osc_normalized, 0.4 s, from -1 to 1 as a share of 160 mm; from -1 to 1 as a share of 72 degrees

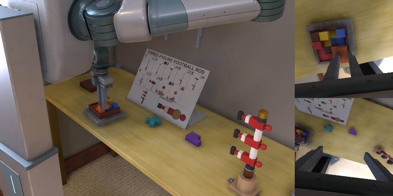R 444 -276 467, 0 0 -100, 0 -100 0, 128. L 354 83 86, 0 0 -100, -27 -96 0, 23. Base. Camera -528 -828 813, 71 52 -48, 60 -80 3

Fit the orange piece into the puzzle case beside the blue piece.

[0.000, 0.000, 0.000, 0.000, 0.000, 0.000, -1.00, 0.000, -0.005, -0.057, 0.000, 0.000, 0.000, 1.00, 0.000, 0.000, 0.000]
